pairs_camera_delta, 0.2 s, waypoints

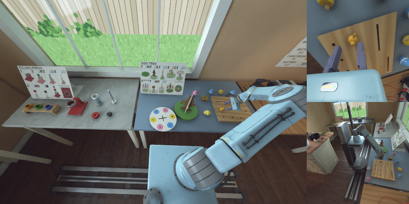R 591 17 831, -30 37 88, 11 -90 42, 42. Base. Head 2 53. Camera 776, 0 -61 -80

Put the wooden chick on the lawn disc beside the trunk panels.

position x=+3 y=+0 z=+3 rotation rx=+1.2 ry=-0.7 rz=+14.1 | base forward=+0 left=+0 turn_left=+0.0 | head pan=-0.1 tilt=+0.0
